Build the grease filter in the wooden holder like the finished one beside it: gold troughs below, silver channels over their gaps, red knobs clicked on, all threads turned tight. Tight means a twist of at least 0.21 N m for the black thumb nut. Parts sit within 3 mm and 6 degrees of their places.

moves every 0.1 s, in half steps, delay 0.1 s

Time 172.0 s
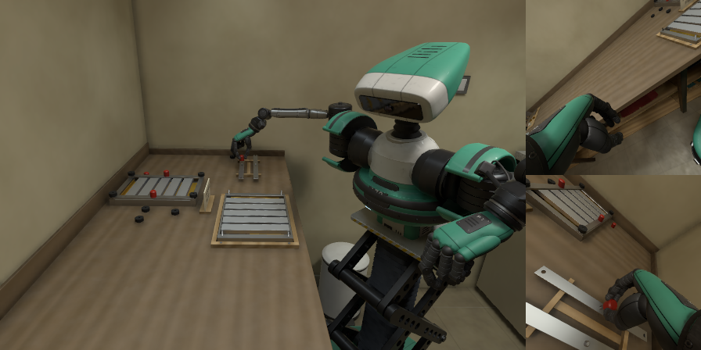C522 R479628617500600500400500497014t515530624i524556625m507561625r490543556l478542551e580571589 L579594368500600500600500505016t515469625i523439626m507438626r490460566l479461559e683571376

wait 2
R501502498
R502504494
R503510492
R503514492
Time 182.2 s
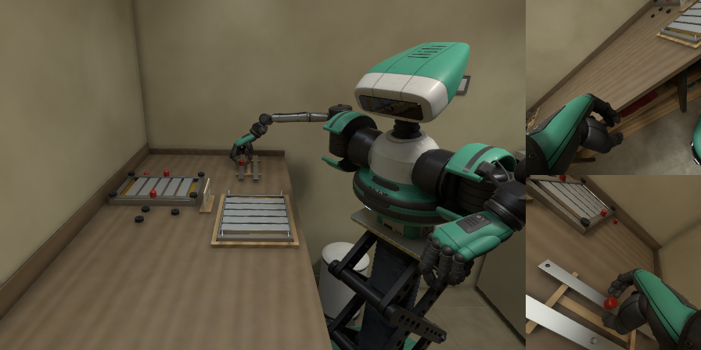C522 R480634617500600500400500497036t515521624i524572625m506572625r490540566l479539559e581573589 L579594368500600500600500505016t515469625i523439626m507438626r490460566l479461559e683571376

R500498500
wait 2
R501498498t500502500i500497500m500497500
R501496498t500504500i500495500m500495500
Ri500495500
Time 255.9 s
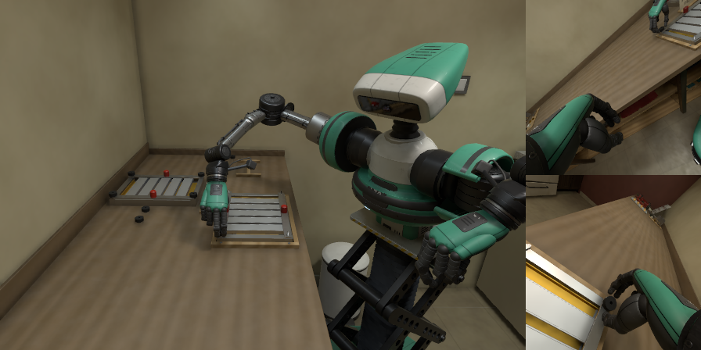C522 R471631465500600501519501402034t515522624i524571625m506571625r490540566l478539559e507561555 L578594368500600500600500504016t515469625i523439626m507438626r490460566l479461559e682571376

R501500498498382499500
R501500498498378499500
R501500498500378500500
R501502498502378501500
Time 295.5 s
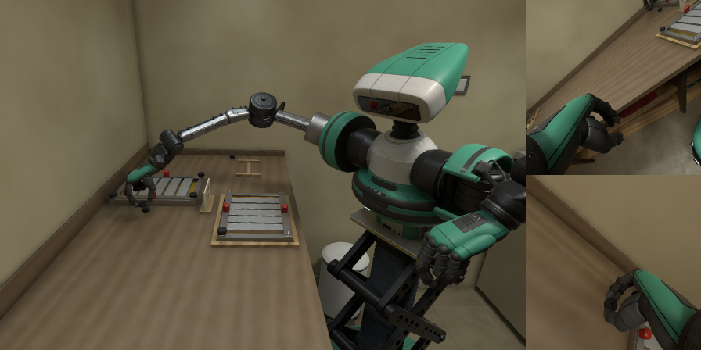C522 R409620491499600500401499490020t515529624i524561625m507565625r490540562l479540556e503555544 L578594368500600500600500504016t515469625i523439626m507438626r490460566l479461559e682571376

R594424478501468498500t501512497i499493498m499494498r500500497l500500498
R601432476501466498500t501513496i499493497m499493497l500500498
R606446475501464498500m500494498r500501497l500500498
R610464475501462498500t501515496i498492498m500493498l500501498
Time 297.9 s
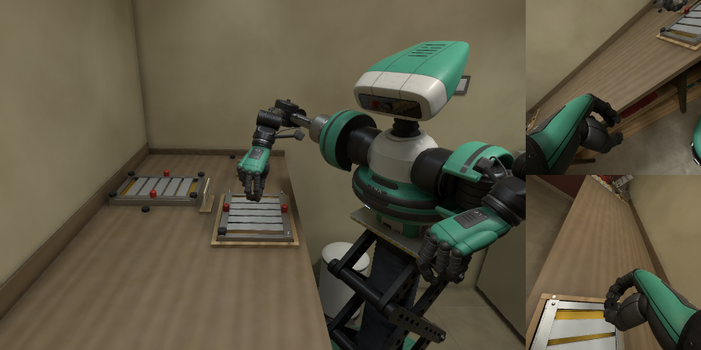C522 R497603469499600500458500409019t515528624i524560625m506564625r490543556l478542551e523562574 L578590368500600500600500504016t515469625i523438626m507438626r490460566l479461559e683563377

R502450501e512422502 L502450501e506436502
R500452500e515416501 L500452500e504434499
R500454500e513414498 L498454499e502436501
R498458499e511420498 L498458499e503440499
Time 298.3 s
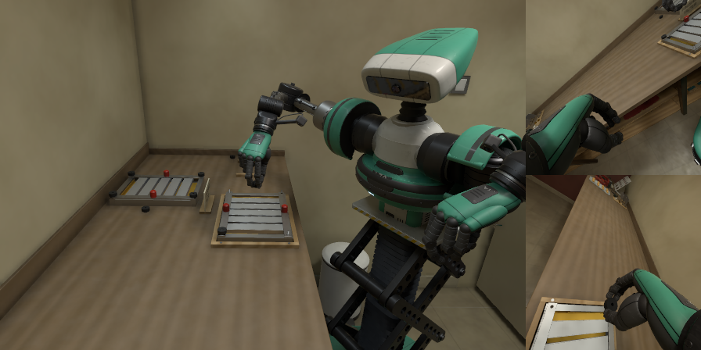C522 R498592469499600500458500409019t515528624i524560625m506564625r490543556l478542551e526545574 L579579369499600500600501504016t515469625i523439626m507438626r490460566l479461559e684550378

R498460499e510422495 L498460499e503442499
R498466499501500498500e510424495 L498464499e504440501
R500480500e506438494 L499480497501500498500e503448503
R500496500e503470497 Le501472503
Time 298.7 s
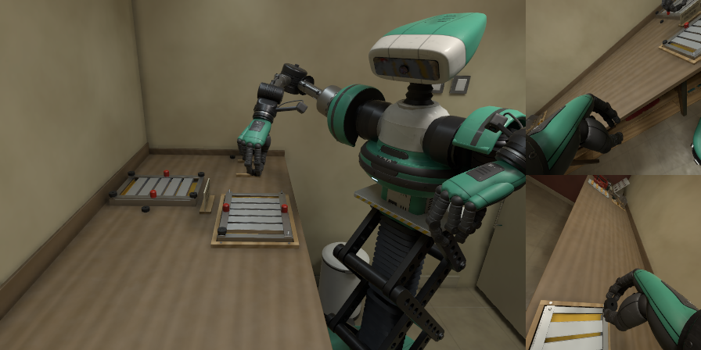C522 R497584469499600500458500409019t515528624i524560625m506564625r490543556l478542551e528530573 L578571369500600500600500504016t515469625i523438626m507438626r490460566l479461559e684538378

hold
hold
hold
hold
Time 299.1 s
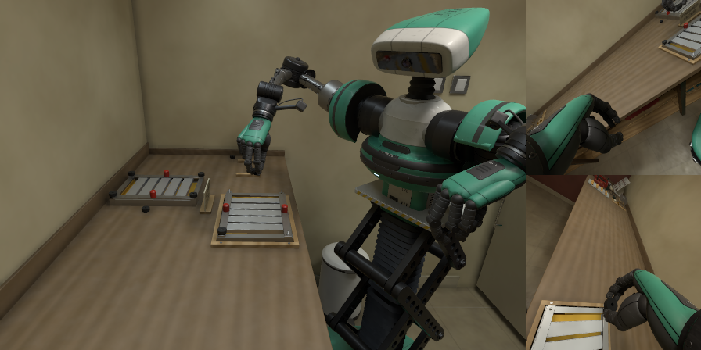C522 R497584469500600501458500409019t515528624i524560625m506564625r490543556l478542551e528529573 L578571368500600500600500504016t515469625i523439626m507438626r490460566l479461559e684537378

R495494515500488500500
R487490531500472500500
R477486555500450500500 L499498502
R469482578500430500500t500512496
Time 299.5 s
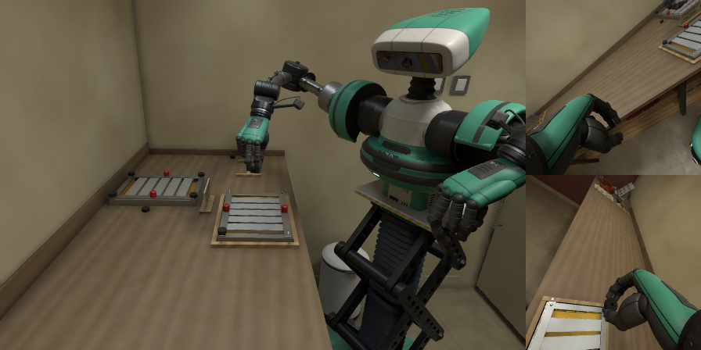C522 R496583473499600501471500404019t515528624i524560625m506564625r490543556l478542551e529539577 L578571368500600500600500504016t515469625i523439626m507438626r490460566l479461559e684537378

R461482594500414500500t500513496i499494498
R458482602500406500500t501516496i499493498m500493498
R457488608502400501500t501515496
R456492610502398501500
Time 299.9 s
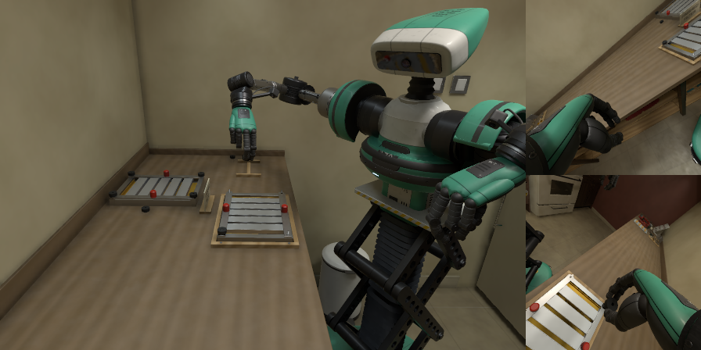C522 R488580493499600499531500405018t514529624i524560626m506565625r490543556l478542551e529543578 L578571369500600500600500504016t515469625i523438626m507438626r490460566l479461559e684537378

R457506606503400499500m500492497
R459520600503406499500
R463546589503416499500
R468570576502428501500
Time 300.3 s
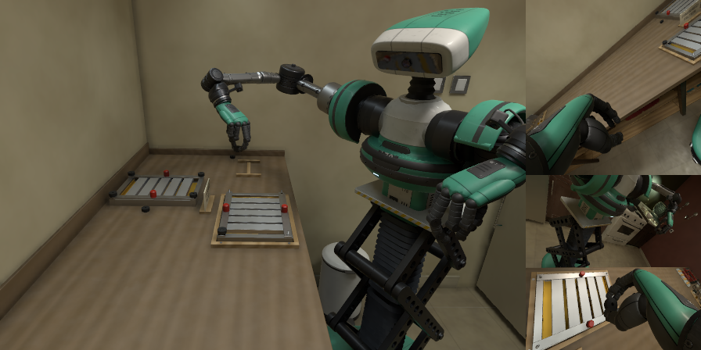C522 R480583514500600498584499446018t514529624i524560626m507565625r490543556l478542551e524533571 L578571368500600500600500504016t515469625i523439626m507438626r490460566l479461559e684537378

R473594565504438501500
R475606559504446501500
R477610555504450501500
R478608552502452501500
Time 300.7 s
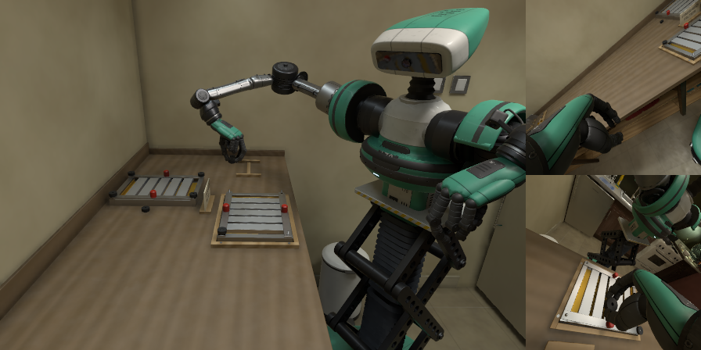C522 R474602528500600499599500485018t514529624i524560626m507565625r490543556l478542551e518535565 L578571368500600500600500504016t515469625i523439626m507438626r490460566l479461559e684537378

R483596543502458501500
R486580533501468503500
R491556520499480502500
R497532509
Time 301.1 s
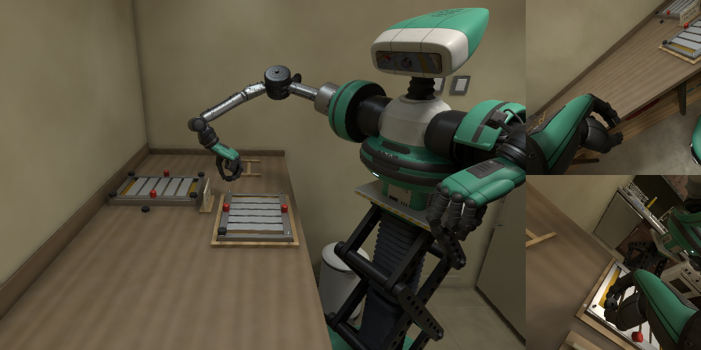C522 R471621536500600500599500512018t514529624i524560626m507565625r490543556l478542551e513538559 L578571368500600500600500504016t515469625i523439626m507438626r490460566l479461559e684537378

R499514502t502513497i499494498m499493497
R500504500502498501500t502509497i499495498m499494497
hold
R500500500500500500500t501510497m500495498
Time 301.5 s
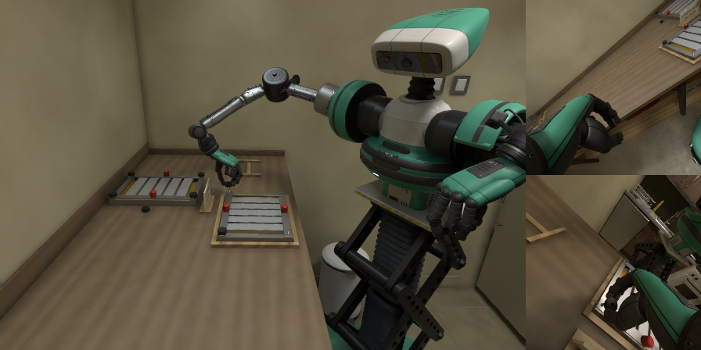C522 R471624537500600500599500515019t515528624i524560625m506564625r490543556l478542551e513539559 L578571368500600500600500504016t515469625i523439626m507438626r490460566l479461559e684537378

R500500500i499496499
hold
hold
R501500503
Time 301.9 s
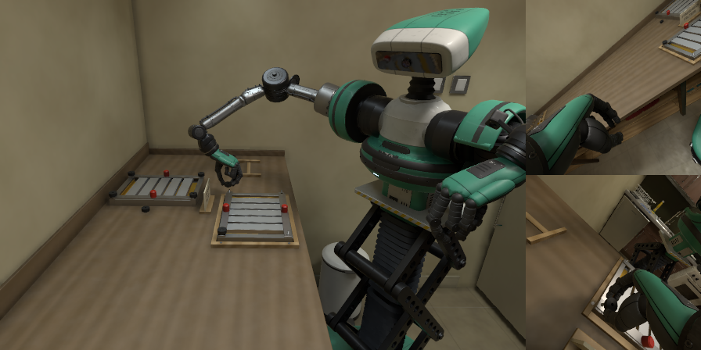C522 R471624537500600500599500514019t515528624i524560626m506564625r490543556l478542551e513539559 L578571368500600500600500504016t515469625i523439626m507438626r490460566l479461559e684537378

R502504505
R502508505
R502512507
R502514505
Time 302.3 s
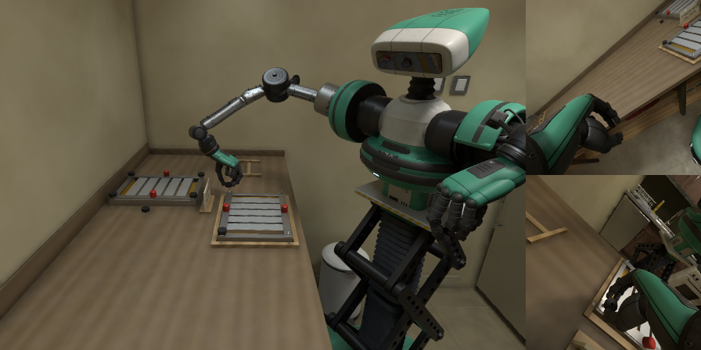C522 R471626538500600500599500514019t515528624i524560626m506564625r490543556l478542551e513539559 L578571368500600500600500504016t515469625i523439626m507438626r490460566l479461559e684537378

R503516503
R502512501
R500508500
Rt500512497i499495498
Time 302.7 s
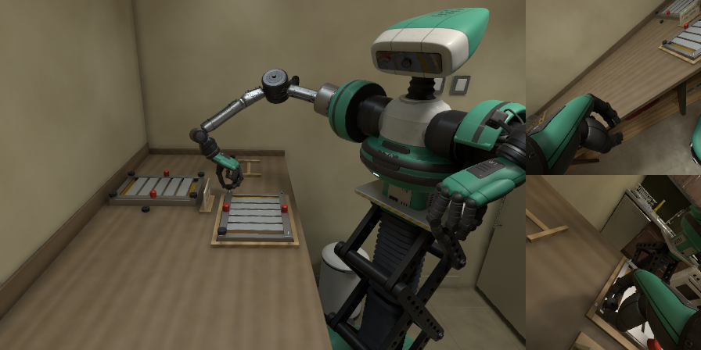C522 R471628538500600500599500514019t515528624i524560626m506564624r490543556l478542551e513540559 L578571368500600500600500504016t515469625i523439626m507438626r490460566l479461559e684537378

R500508500t500514497i499494498m500495499
Rt500510498i499495499m500496499
hold
Ri499495498m500494498
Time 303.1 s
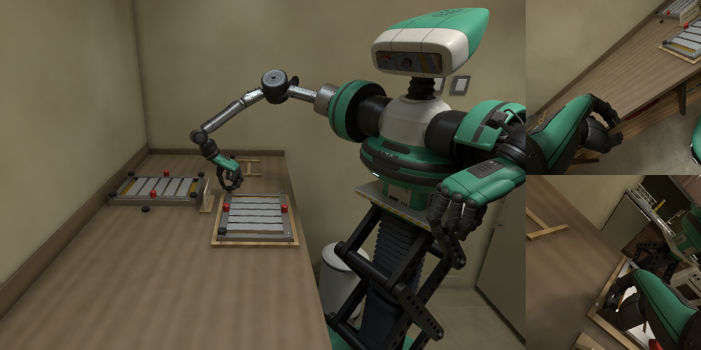C522 R471629538500600500599500514019t514529624i524560626m506565625r490543556l478542551e512541559 L578571368500600500600500504016t515469625i523439626m507438626r490460566l479461559e684537378

hold
R500498500500502500500
R500500500500538500500t501511497
R503502499500586500500
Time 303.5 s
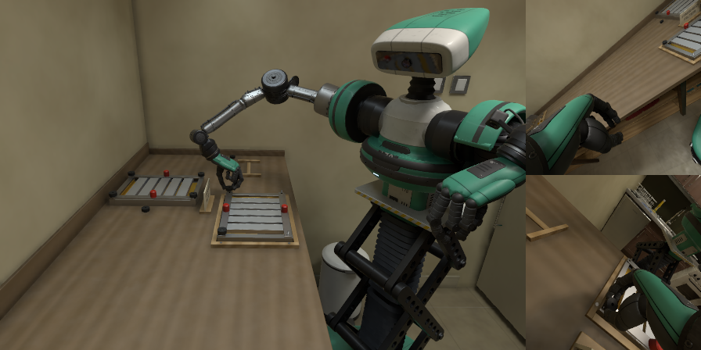C522 R471629538500600500599500512019t514529624i524560625m506565625r490543556l478542551e513541559 L578571368500600500600500504016t515469625i523439626m507438626r490460566l479461559e684537378

R504504499500616500500t501512497i499494499
R504502501500622500500t501514496i499493498m499493497
R504500501500620500500t501515496m499492497
R503498499498618499500t502516495i499492497
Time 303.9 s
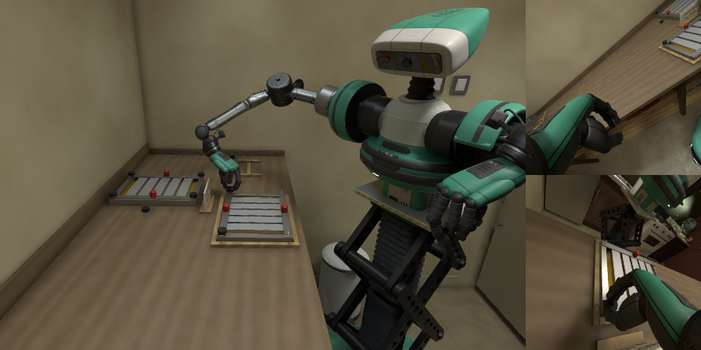C522 R472630538500600501578501437018t514529624i524560626m506565625r490543556l478542551e524548574 L578571368500600500600500504016t515469625i523439626m507438626r490460566l479461559e684537378

R502498494497618501500e624628583
R500500494499620502500m500491496
R500498500499624502500
R499496497499624502500
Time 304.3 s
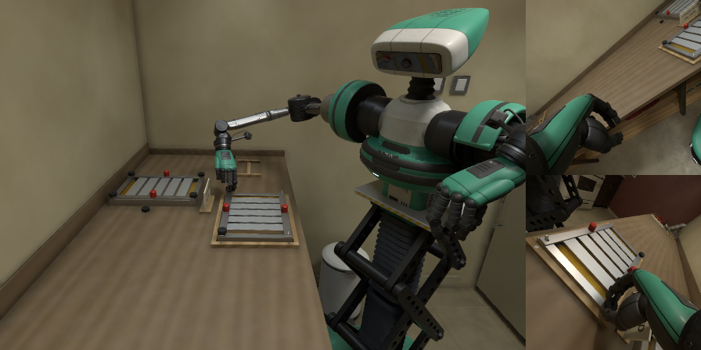C522 R473630537501600500505500400018t515529624i524560625m506565625r490543556l478542551e548572587 L578571369500600500600500504016t515469625i523439626m507438626r490460566l479461559e684537378

R499494497500618500500
R497494497500612500500e576532505
R496496499497606501500
R496494499497604501500
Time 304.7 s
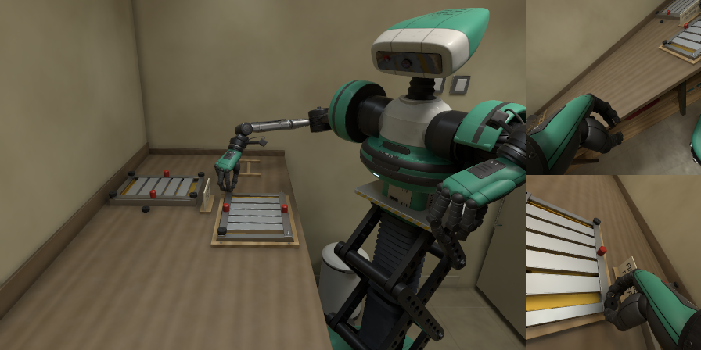C522 R472630536501600501430501429018t515529624i525560625m506565625r490543556l478542551e565579588 L578571368500600500600500504016t515469625i523439626m507438626r490460566l479461559e684537378

R496496499500602500500
R494496498500606500500
R494496498500610500500
R494496500500616500500
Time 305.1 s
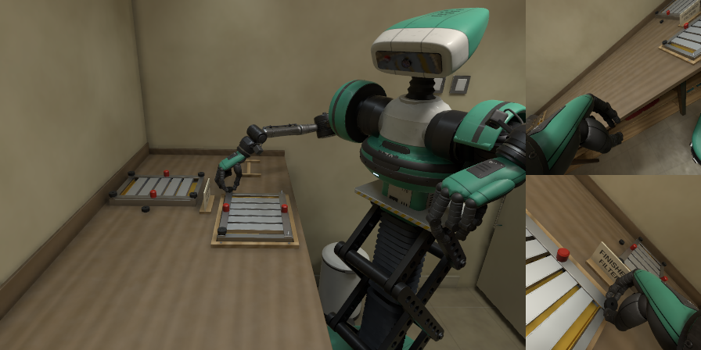C522 R472630536501600499400500495018t515529624i525560625m506565625r490543556l478542551e565585586 L578571368500600500600500504016t515469625i523439626m507438626r490460566l479461559e684537378

R494496500500620500500e407508474
R495496502501622498500
R496498501501620498500e380476463
R497496503503584499500e410466473
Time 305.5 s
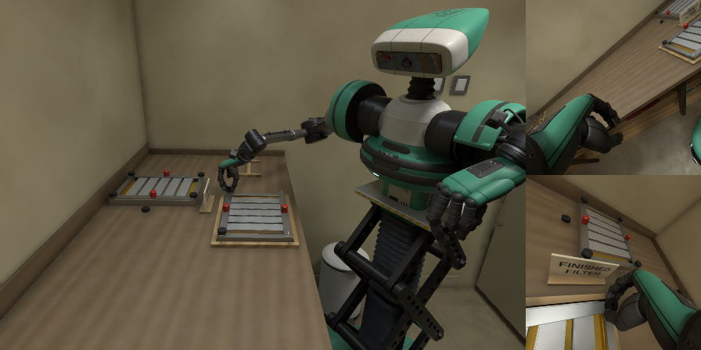C522 R471630536500600499430501571018t514530624i524559625m506565625r490543556l478542551e545585580 L578571369500600500600500504016t515469625i523439626m507438626r490460566l479461559e684537378

R498496506503538499500
R501496504
R501496504501502498500
hold
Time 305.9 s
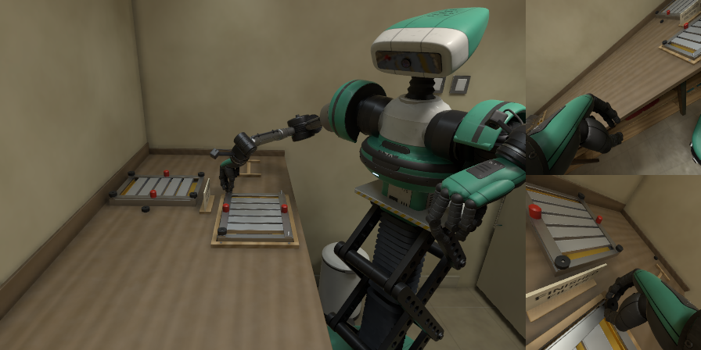C522 R470630536499600500451500587018t514529624i524559625m506565624r490543556l478542551e540583578 L578571368500600500600500504016t515469625i523439626m507438626r490460566l479461559e684537378

hold
R501496503501498498500t502514496i498495498m500494498
R501496503501496498500t501506498i499498499m500497499
R501496503500494500500t500499500i500501500m500501500
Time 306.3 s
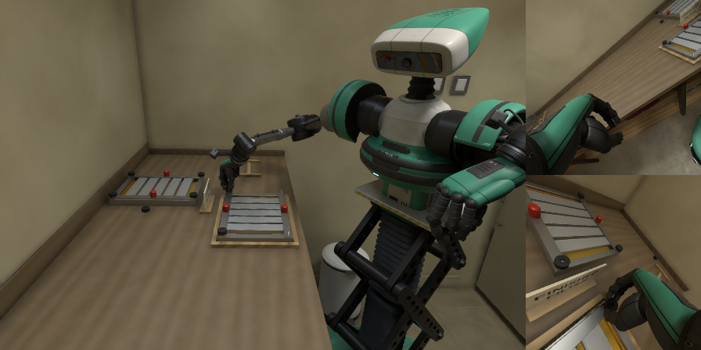C522 R470630536500600500450500587018t515529624i524559625m506564625r490543556l478542551e540582578 L578571368500600500600500504016t515469625i523438626m507438626r490460566l479461559e684537378

R504496501500486500500
R504498501500454500500t500499500i500502500m500502500e544506519
R504500499500416500500t500499500i500502500m500503500
R506500502500394500500t499496500i500505500m500505500
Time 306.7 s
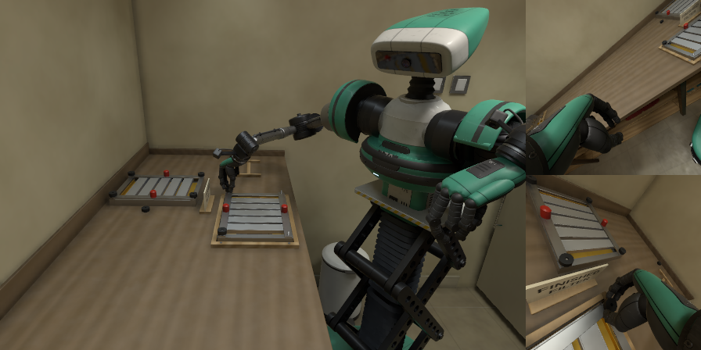C522 R471630536500600500433500574022t515526624i524561625m506566625r490543556l478542551e548583582 L578571368500600500600500504016t515469625i523439626m507438626r490460566l479461559e684537378

R505498504502388501500t499494500i500510500m500505500r500500503l500500503
R501500503501386503500i499511500r500499504l500499504
R499500502501386503500t500498500i499506500m500501501r500498507l501498506
R499500502499390502500t501501500l501499503
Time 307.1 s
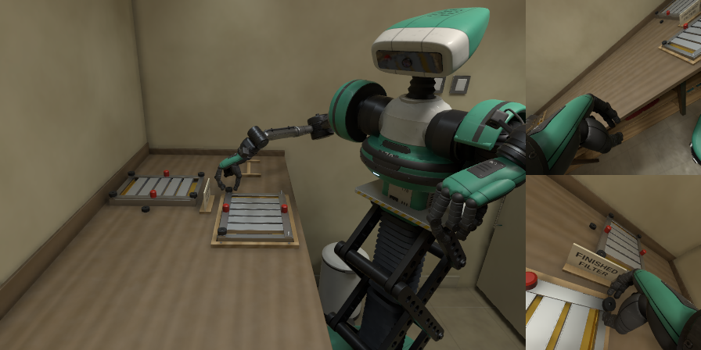C522 R471630536501600500400501504035t514521624i524572625m506571625r490542559l478541554e565582587 L578571368500600500600500504016t515469625i523439626m507438626r490460566l479461559e684537378

R499500502499396502500r500500503
R499500502497400501500i500499500r500500502l500500502
R499500502497402501500r500500502e466490499
R498498499497400501500e451504489
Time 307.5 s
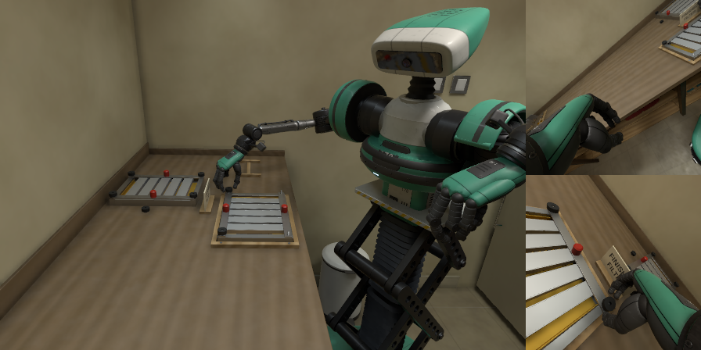C522 R471630536500600501424501436034t515522624i523572625m506571626r490541564l478540557e563576589 L578571368500600500600500504016t515469625i523439626m507438626r490460566l479461559e684537378

R499500497500394500500m500501500
R499498497500388500500r500499501l501499501
R501502498500384500500
R501500498500388500500e389414472
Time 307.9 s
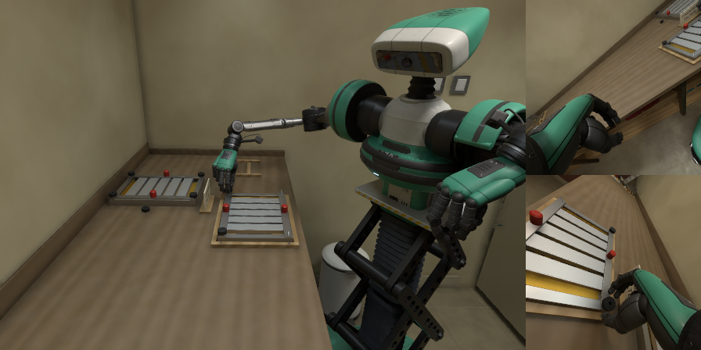C522 R471630536500600500500500400034t515522624i523572625m506572626r490540566l479539559e546572585 L578571368500600500600500504016t515469625i523438626m507438626r490460566l479461559e684537378

R500500500500396500500
R501498503500402500500e386358439
R499498504500400500500e396380415
R501502498500392500500
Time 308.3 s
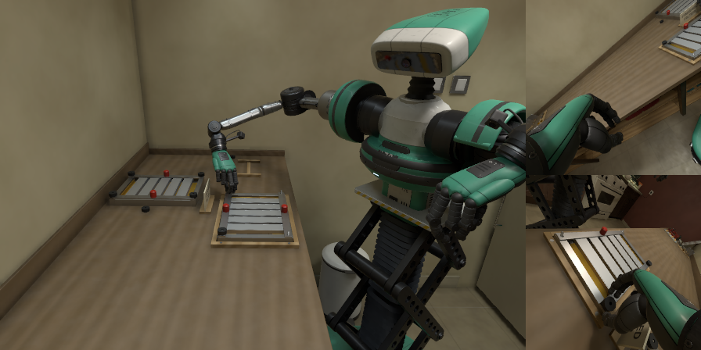C522 R471630537500600501566501425034t515522624i523572625m506572626r490540566l479539559e524547574 L578571368500600500600500504016t515469625i523439626m507438626r490460566l479461559e684538378

R501502492498386499500
R501502496500384500500
R501500498500386500500
R500498500500392500500
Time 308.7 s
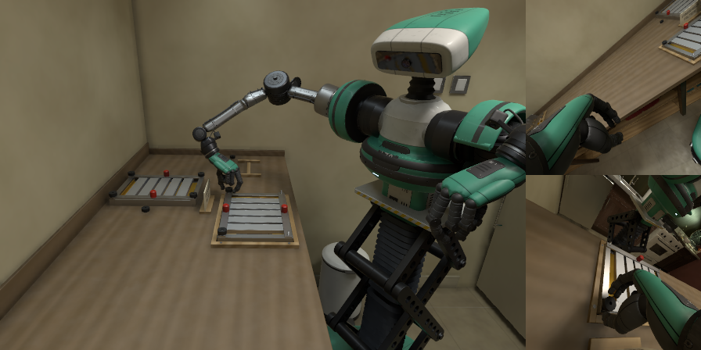C522 R471630536500600500599500487034t515522624i523572625m506572626r490540566l479539559e512541558 L578571368500600500600500504016t515469625i523439626m507438626r490460566l479461559e684537378

R500498500500428500500
R500498500500470500500
R502500501500494500500
hold
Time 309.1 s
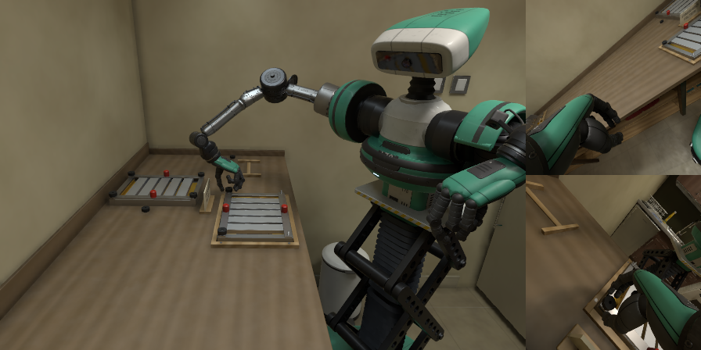C522 R471630536500600500596500529034t515522624i523572625m506572626r490540566l479539559e511539556 L578571368500600500600500504016t515469625i523439626m507438626r490460566l479461559e684537378

hold
R500500500500504500500t500502500i500498500m500497500
R500500500500506500500t500504500i500496500m500495500
R500500500500506500500t500504500i500496500m500495500
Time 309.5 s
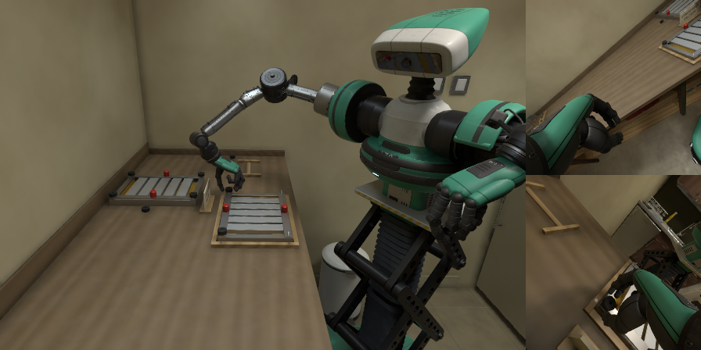C522 R471630536500600500596500527031t515524624i523570625m506569626r490540566l479539559e511539556 L578571368500600500600500504016t515469625i523439626m507438626r490460566l479461559e684537378

R500500500500512500500t500504500i500495500m500494500
R500500500500548500500t500504500i500495500m500494500
R500498500500588500500m500494500e516512529
R499498502500610500500t500499500i500495500m500494500
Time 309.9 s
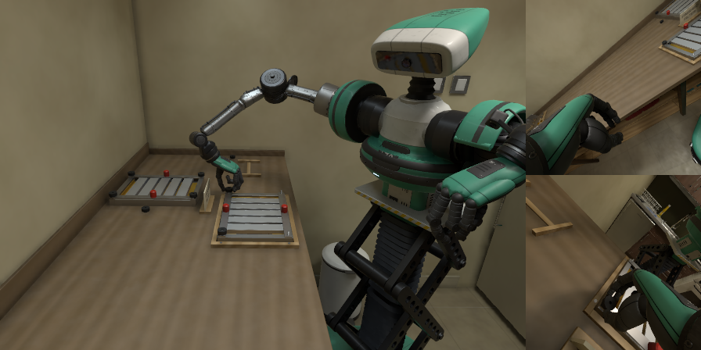C522 R471630536500600500600500505022t515527624i524565625m506563626r490540566l479539559e512541558 L578571368500600500600500504016t515469625i523439626m507438626r490460566l479461559e684537378

R499498504500614500500t501501500i500499500m500499500
R499498504500616500500t502507498i500497499m500497498r500500499
R500498506500614500500t502515496i499495498m500494496r500500497l500500498
R500498500497606501500t502519495i499492498m500489495l501500497
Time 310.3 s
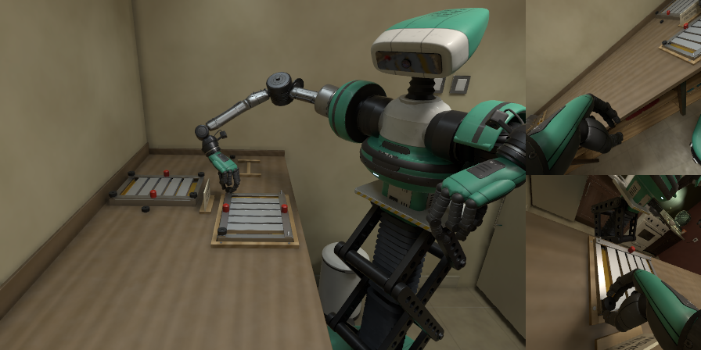C522 R471630536500600501573501432022t514527624i524564626m506564626r490540565l479539559e524547574 L578571368500600500600500504016t515469625i523439626m507438626r490460566l479461559e684537378

R499500496497596501500t502516496i499492498m500487495r500500497e607628575
R499498496497598501500m500487494r500500497l501501497
R499498502500606500500t502517495m499489495e609600533
R497498501500612500500t502515496i498495498m499490496r500500497l500500498
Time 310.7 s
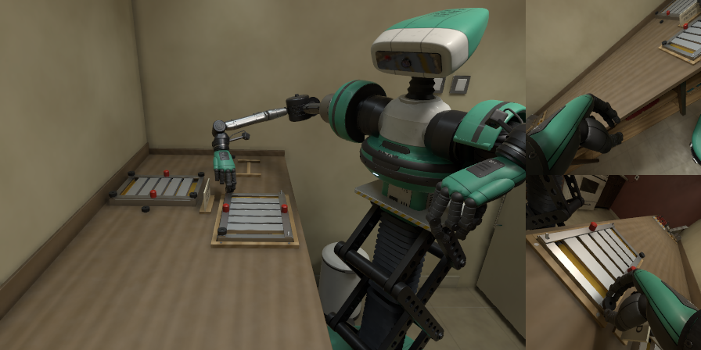C522 R471630536500600500510500401019t515528624i524562625m507563626r490540562l479539556e546572585 L578571369500600500600500504016t515469625i523439626m507438626r490460566l479461559e684537378

R499496502500614500500t502517495i498494498m499489495r500500497l500500498e598538521
R499496502497612501500l500500498
R500496500497606501500t501516495r500501497l500501498e563500513
R498496499498600499500l500501498
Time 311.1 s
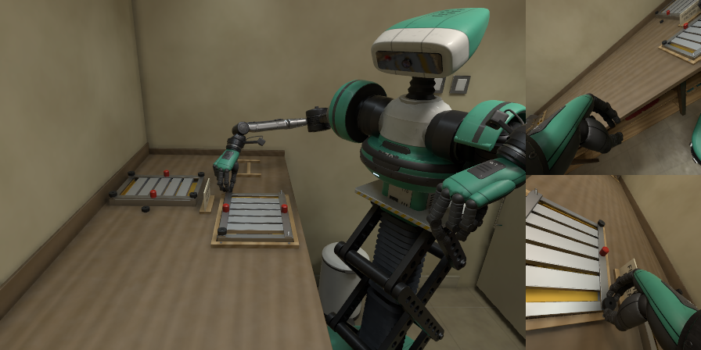C522 R471630536500600500436500423019t515529624i524563625m506563626r490540559l479540553e563577589 L578571368500600500600500504016t515469625i523439626m507438626r490460566l479461559e684537378

R501498498500596500500
R501498498500596500500
R498498499500602500500r500501499l500501499
R498498499498610499500
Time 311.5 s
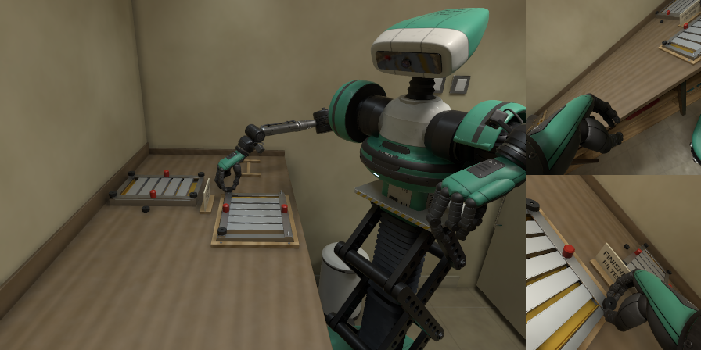C522 R471630536500600500402500481019t515529624i524563625m506564626r490541557l478541552e565580588 L578571368500600500600500504016t515469625i523439626m507438626r490460566l479461559e684537378

R498498499500614500500e430508482
R499498497501614498500m500488495r499502499
R500498500501604498500e397478475
R501500498501592498500e397458475
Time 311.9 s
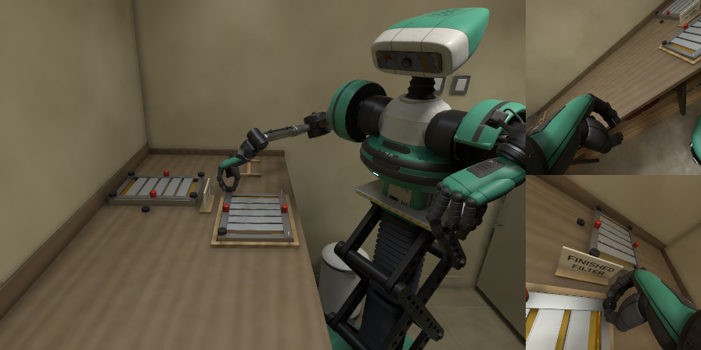C522 R471630536500600499417501556019t513529624i523563625m506564626r490542556l478542551e549580584 L578571369500600500600500504016t515469625i523439626m507438626r490460566l479461559e684537378

R501500498501580496500e400432476
R501498503503552497500e432440483
hold
hold
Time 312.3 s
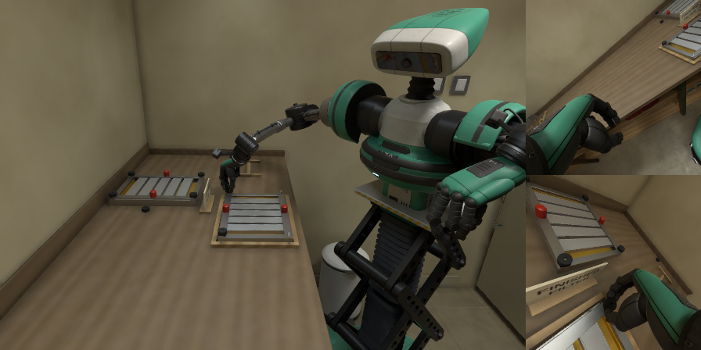C522 R471630536499600500451500587019t514529624i523563625m507564626r490543556l478542551e536570581 L578571368500600500600500504016t515469625i523439626m507438626r490460566l479461559e684537378

Rt502510498i499496499m499490496
hold
Rt501512497
Rt500507498i500498499m500496498
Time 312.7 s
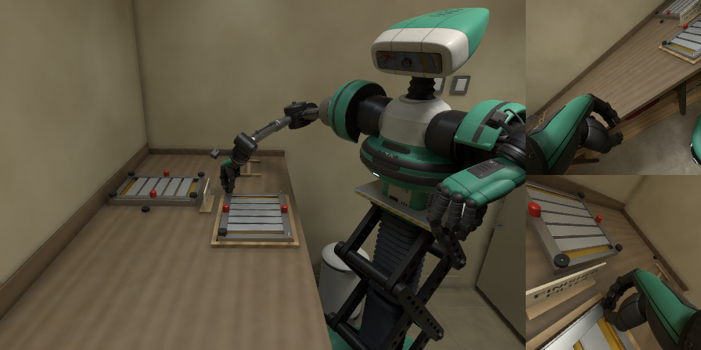C522 R471630536500600500451500587020t515528624i523563625m506563626r490543556l478542551e536570581 L578571368500600500600500504016t515469625i523439626m507438626r490460566l479461559e684537378

R502498501500498500500t500501500i501500500m501501500
R502498501500494500500t500499500i500501500m501502500
R500498500500494500500i500502500m500502500
R501500498500478500500t499498500i499502500m500502500e521514507
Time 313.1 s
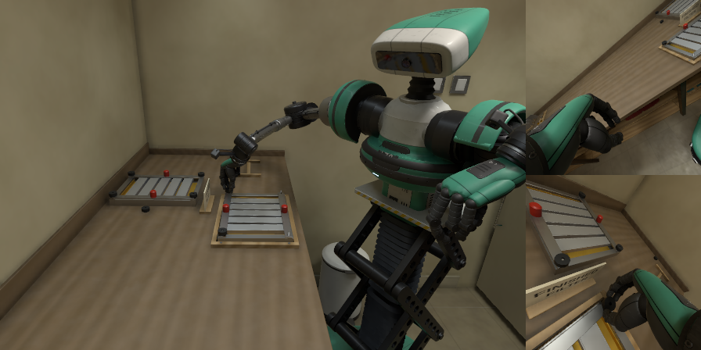C522 R471630536500600500449500586023t516526624i524564625m507565626r490543556l478542551e536570581 L578571368500600500600500504016t515469625i523439626m507438626r490460566l479461559e684537378

R499500496500450500500t499498500i500503500m500503500e555544517
R503500499500428500500t499495500i500506500m500507500r500498504l500499503e586560521
R502500501499412502500t500497500m500506499
R499498502501398503500i500504500m500504499r500498507l501498506
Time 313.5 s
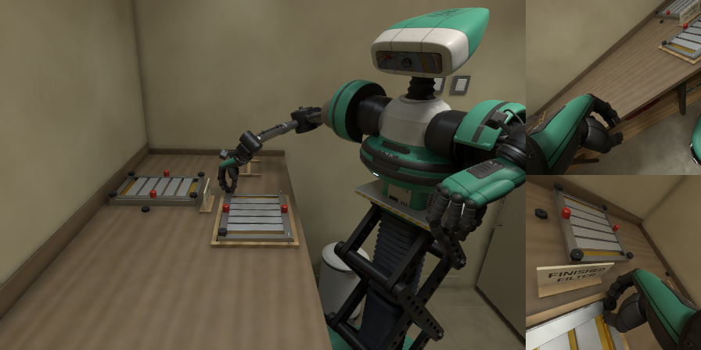C522 R471630535501600500421501561031t515523624i524569625m507570626r490542557l478541552e551579585 L578571368500600500600500504016t515469625i523439626m507438626r490460566l479461559e684537378

R501498503501388503500r500500504l500500504
R499498502501386503500r500500503e569488520
R500498500499392502500r500500502l500500502
R498500499497398501500m500499500r500500502
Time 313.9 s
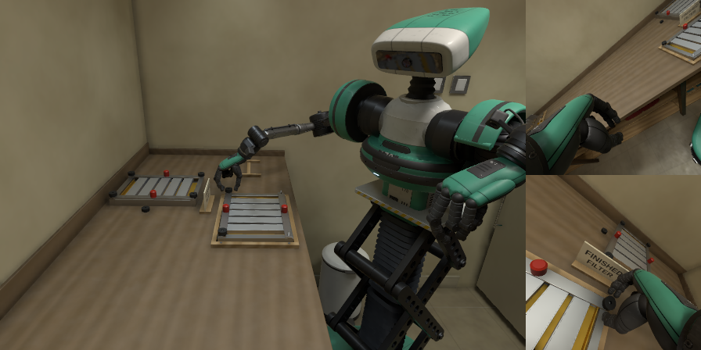C522 R472630536501600501402501479034t515522624i524571625m507572625r490541563l478540557e565578589 L578571368500600500600500504016t515469625i523439626m507438626r490460566l479461559e684537378

R498498499497404501500r500500502
R498498499497406501500r500500502l501500501e476500496
R499498497497404501500e463524485
R499500497499396502500r500499501
